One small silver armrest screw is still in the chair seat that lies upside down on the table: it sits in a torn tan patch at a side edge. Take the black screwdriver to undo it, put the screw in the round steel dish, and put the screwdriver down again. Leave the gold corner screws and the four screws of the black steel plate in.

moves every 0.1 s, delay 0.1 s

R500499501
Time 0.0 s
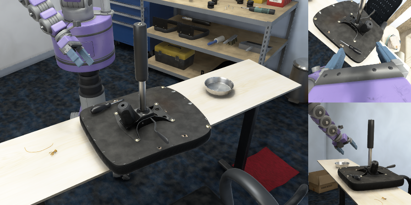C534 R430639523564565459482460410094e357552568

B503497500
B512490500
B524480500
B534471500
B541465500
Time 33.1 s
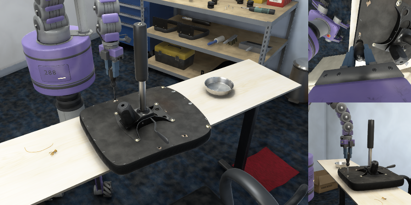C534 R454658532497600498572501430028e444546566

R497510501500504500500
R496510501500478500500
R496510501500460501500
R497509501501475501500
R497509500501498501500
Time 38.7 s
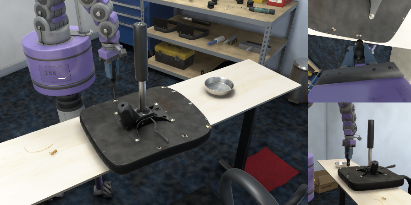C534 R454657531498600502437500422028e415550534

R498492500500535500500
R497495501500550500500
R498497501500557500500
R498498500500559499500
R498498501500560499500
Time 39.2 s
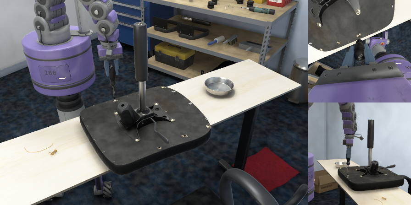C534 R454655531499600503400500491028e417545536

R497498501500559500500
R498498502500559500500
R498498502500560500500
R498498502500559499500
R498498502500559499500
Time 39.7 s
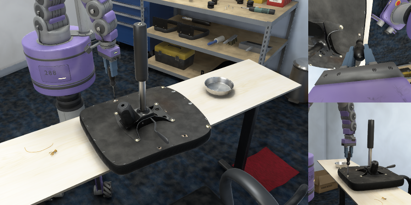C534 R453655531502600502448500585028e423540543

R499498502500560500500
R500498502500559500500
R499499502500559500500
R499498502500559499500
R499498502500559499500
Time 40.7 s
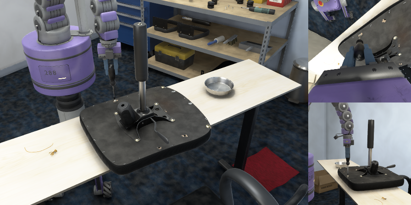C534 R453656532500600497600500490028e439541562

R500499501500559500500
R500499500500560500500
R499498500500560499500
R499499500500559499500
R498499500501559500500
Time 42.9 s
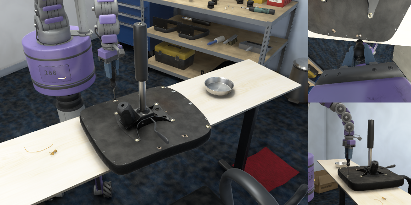C534 R453657531498600502433500425028e446552571

R499500501500488500500
R499500501500473500500
R499500502500458500500
R499500502500447501500
R499500503500442501500
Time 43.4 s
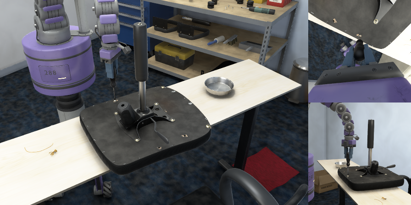C534 R453657531498600500484500401028e445549569

R498500503500441500500
R498500502500441500500
R497500502500441501500
R497500502500441501500
R497500502500441501500
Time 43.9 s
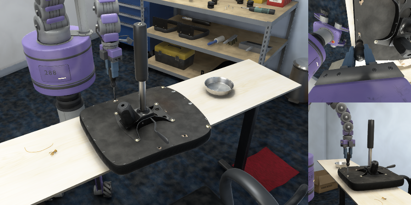C534 R453657532499600497580499440028e442544564

R497500501501441501500
R497500500501441502500
R497500500500441502500
R497500501500440501500
R497500500500440501500
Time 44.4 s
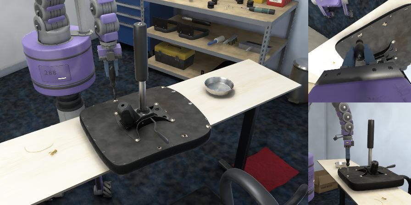C534 R453657532502600497590500544028e435541555

R497500500500441501500
R497500500500441501500
R498500500499441501500
R498500500499441501500
R498500499499441501500
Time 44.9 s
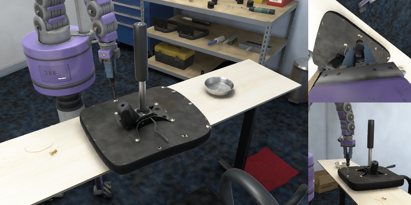C534 R453657532503600500502500600028e427540546

R499500499500440501500
R499500499500441501500
R499500500499441500500
R499500500499440500500
R500500500499440500500
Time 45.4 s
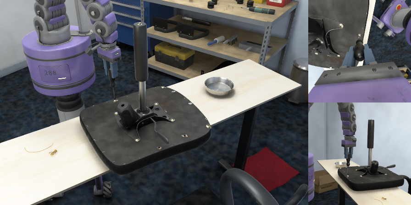C534 R453657531501600503412500548028e420544538

R500500500500441500500
R500500501500441500500
R500500502499441499500
R500500502500441500500
R499500501500445500500
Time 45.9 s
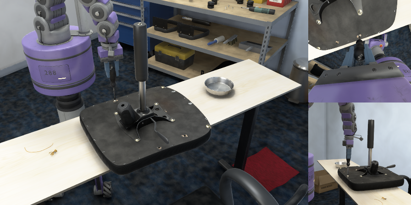C534 R454657531498600502417500444028e416549535

R499500501500465500500
R499500501500487500500
hold
hold
R498496501500507500500
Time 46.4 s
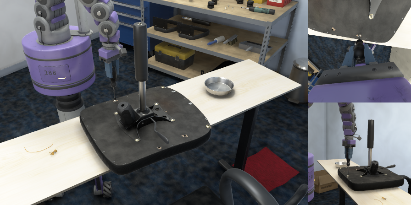C534 R454657531497600501439500421028e415550534

R498493500500518500500
R497493500500536500500
R497495500500551500500
R498497500500558499500
R498497500500559499500
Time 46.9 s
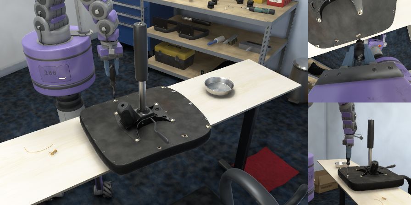C534 R454655531499600503402500480028e416546536

R497498501500559500500
R498498502500559500500
R498498502500559500500
R497498502500559500500
R498498502500560499500
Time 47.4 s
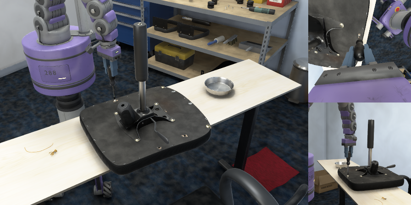C534 R453655531501600502439499579028e422541541

R499498503500559499500
R499498502500559500500
R499498502500559500500
R499498502500559500500
R499498502500559499500
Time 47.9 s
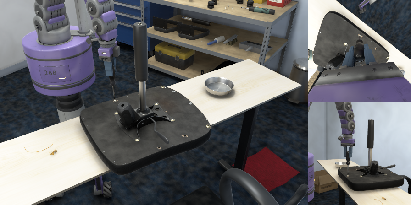C534 R452655532502600499543500590028e429539550

R500499502500560499500
R500499502500559500500
R500499502501559500500
R500498502501559500500
R500498501500559499500
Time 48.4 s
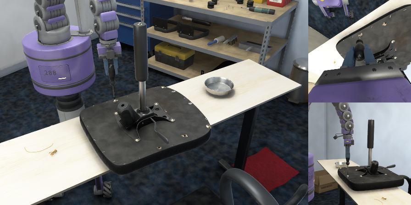C534 R453655532500600498600500501028e437540559

R501498500500559499500
R500498500500560500500
R500499500500560500500
R500499500500559500500
R499499501501559500500
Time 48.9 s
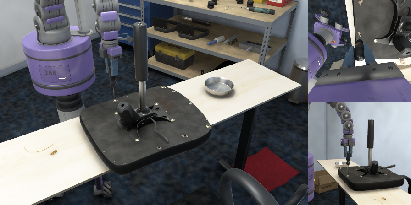C534 R453655532498600499545500411028e443545568

R499499499500559500500
R499499500500560500500
R499499499500560499500
R499500500500555499500
R499500500500534500500
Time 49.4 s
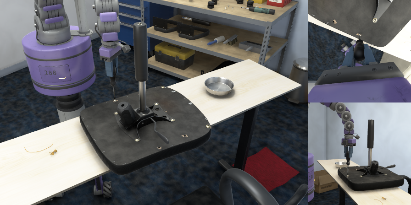C534 R453656531498600501443500418028e445550572

R499499500500513500500
hold
hold
R499499501
R500501501
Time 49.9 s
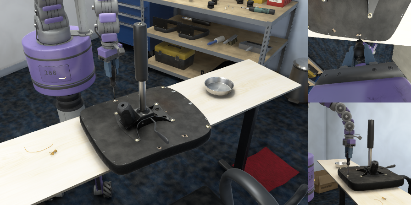C534 R453656531498600502434500425028e446551572

R499502501
R499503501
hold
hold
R499500501500488500500
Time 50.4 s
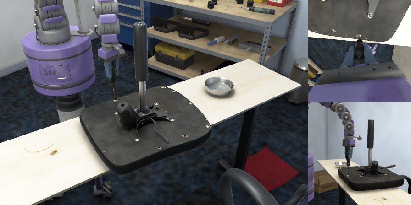C534 R453657531498600501434500425028e446552571

R499500501500474500500
R499500502500459500500
R499500503500447500500
R499500503500442500500
R499500503500441500500
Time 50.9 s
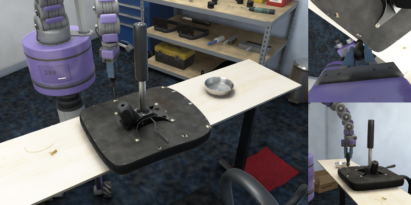C534 R454657531498600499505499400028e445548569

R498500502500441500500
R497500502500440500500
R497500502500440501500
R497500502500441501500
R497500501500441501500
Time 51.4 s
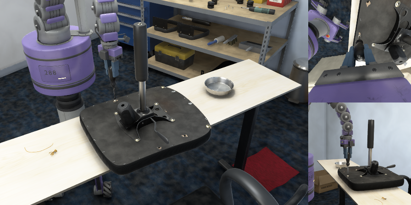C534 R453657532500600497591499459028e440543563

R497500501500441501500
R498500500500441502500
R498500501500441502500
R497500500500441501500
R497500500500441501500
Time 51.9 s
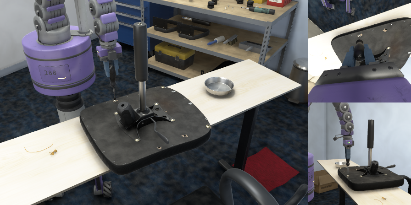C534 R453657532502600498578499562028e433540553

R497500500500440501500
R498500500500441501500
R498500500500441501500
R498500500500441501500
R498500500499441500500
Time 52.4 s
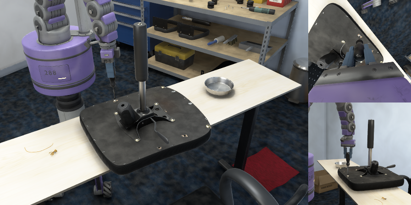C534 R453657532503600501480500598028e426541544

R499500500500441500500
R500499499500441501500
R500500500500441501500
R499500500499441500500
R499500501499441499500
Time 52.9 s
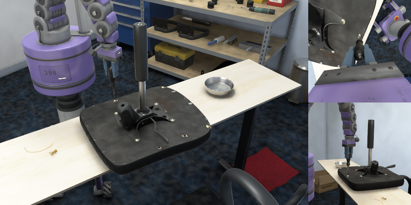C534 R453657531500600503404499528028e420545537

R500500501500440500500
R500500501500441500500
R500500502500441500500
R499500502500445500500
R499500501500465500500
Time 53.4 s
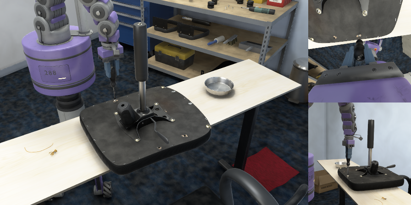C534 R454657532498600501430499428028e415549535

hold
R499500501501498500500
hold
hold
R498496501500509500500
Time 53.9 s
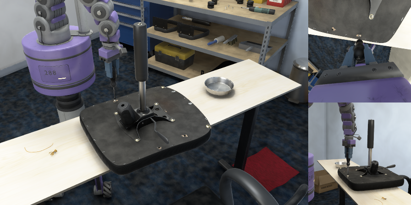C534 R454657532497600501439499420028e415550535

R498493500500519500500
R497492500500536499500
R497495500500551499500e503493502
R498497500500558500500e506493503
R499498501500559500500
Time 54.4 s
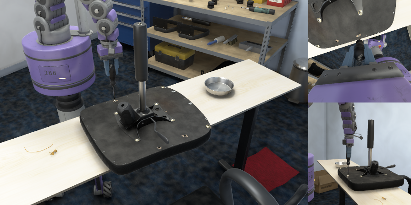C534 R453655531499600502402499480028e416546536

R498498501500560500500
R497498502500560500500
R498498502500559499500
R497498502500558500500
R497498502500559500500
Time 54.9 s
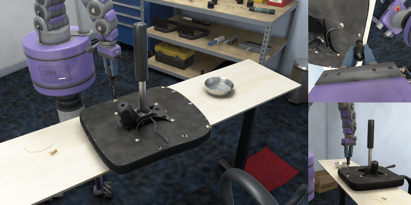C534 R453655532501600502438499579028e421541541

R499498502500560499500
R499498502500559499500
R499498502500559500500
R500498502500559500500
R500498502500559499500
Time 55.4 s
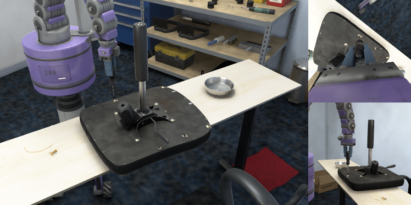C534 R453655532502600499543500590028e429539550

R499498502500560499500
R499499502501559500500
R500499502501559500500
R501499502500559499500
R501498501500559499500
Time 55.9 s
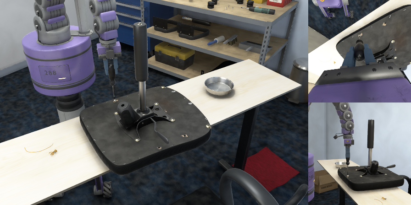C534 R453655532501600498600499501028e436539559

R500498500500559500500
R500498500500559500500
R500498501500559500500
R500499500500559499500
R499499500501559499500
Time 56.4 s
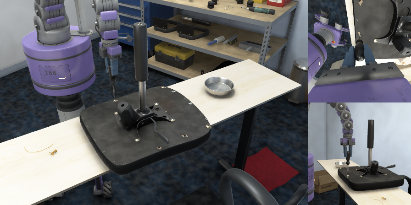C534 R453655532498600498546499411028e443544568

R499499499501560500500
R499499500500559500500
R499500500500559500500
R498500500500555500500
R499500499500535500500
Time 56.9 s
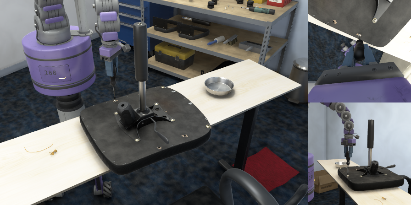C534 R453656531497600501443499418028e445550572

R499499500500513500500
R499498501
hold
hold
R499500500
R499501500500500499500
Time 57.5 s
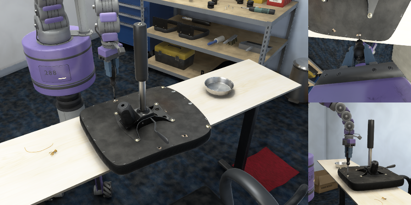C534 R453656531497600501434499425028e446551572

R499502501
R499502501
hold
hold
R499500501500488500500
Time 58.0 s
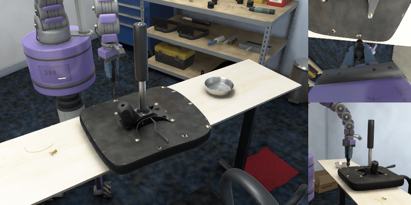C534 R453657531498600501434500425028e446551571

R499500501499474500500
R499500502499459500500
R499500502500447500500
R499500502500442500500
R499500503500441500500
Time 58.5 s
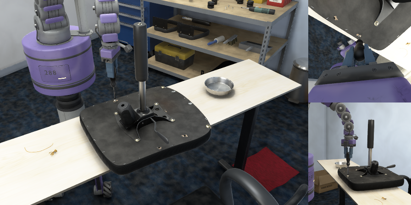C534 R454657531498600500495499400028e445548568

R498500503500441500500
R498499502500440500500
R497499502500440500500
R497499502500441501500
R497499502500442501500
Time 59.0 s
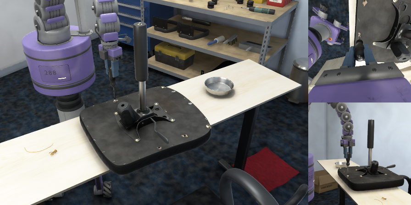C534 R453657532500600497587498450028e439542562

R497499501500442501500
R497499501501441501500
R497499500500441502500
R497499501500442501500
R497499500500441501500
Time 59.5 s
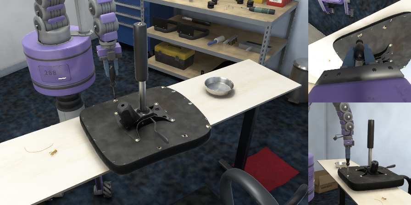C534 R453657532502600498584499554028e432540552

R498499500500441501500
R498499500499442501500
R498499500499442501500
R499499499499441501500
R499499499499441501500
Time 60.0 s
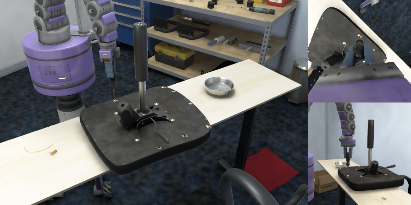C534 R453657532502600501491499600028e425541544

R499499499499441501500
R499499500499442501500
R500499500500442500500
R500499500500442500500
R500499501499441500500
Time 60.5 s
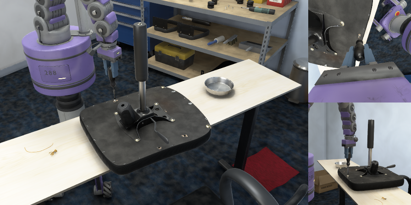C534 R453657531500600503407499537028e419545537

R500499501499441500500
R500499501500442500500
R500499501500442500500
R499499501500445500500
R499499501500466500500
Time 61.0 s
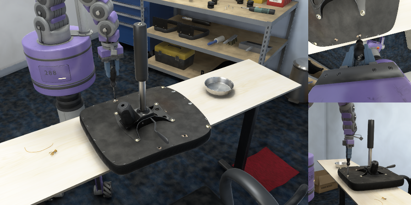C534 R454657531498600501424499435028e415549534

R499500501500488500500
R498499501500498500500
hold
hold
R499496501500508500500
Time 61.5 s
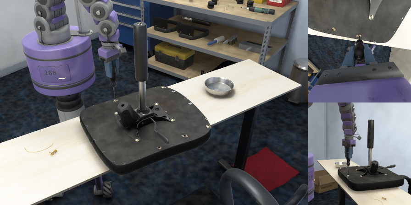C534 R454657531498600501439500421028e414550534

R499492501499519500500
R499492500499536500500
R498495500500550500500
R498498500500558499500
R498498501500559499500
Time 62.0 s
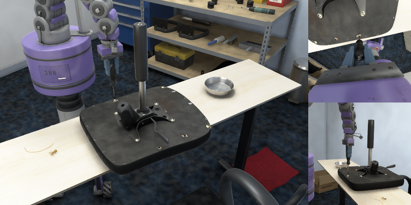C534 R454655531498600501405499470028e417545537

R497498502500559500500
R497498502500559500500
R498498502500560499500
R498498503500559499500
R498498502500559499500
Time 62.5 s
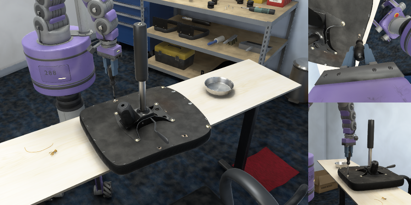C534 R453655531500600501431499572028e422540542

R498498502500559500500
R498498502501559500500
R500498502500559499500
R500498502500559499500
R500498502500559500500
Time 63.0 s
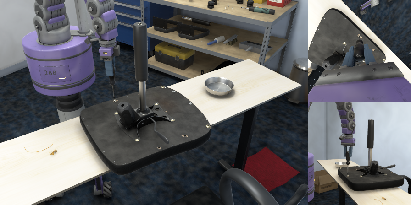C534 R452655532502600500533499594028e429538550

R500498502500559500500
R500499502500559500500
R500498502500559499500
R500498501500559499500
R500498500500559500500
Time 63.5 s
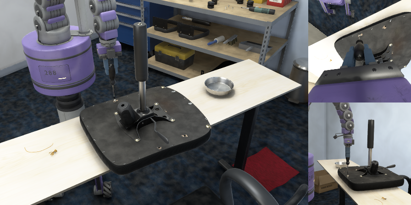C534 R453655532501600498599499513028e436539559

R501499500501559500500e513507512
R501499501501559499500
R499498500500560499500
R499498500500559500500
R499499500500559500500
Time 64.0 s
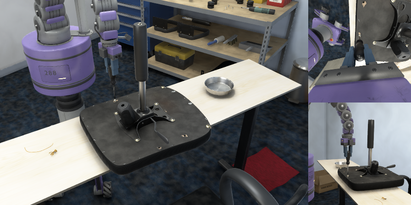C534 R453654532499600498555499416028e442543567

R499499500500559500500
R499499500501559500500
R498500500501560500500
R499501499500556500500
R499500500500535500500
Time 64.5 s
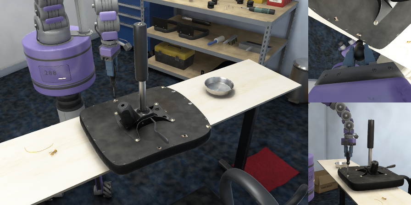C534 R453655531498600501450500413028e445550572

hold
hold
hold
R499499501499501499500
R499501501
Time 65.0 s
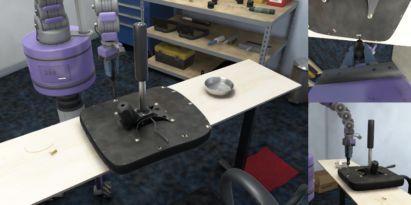C534 R453656531499600500433499425028e445550572

R499502501500500500500
R500502501
R499501501
hold
hold
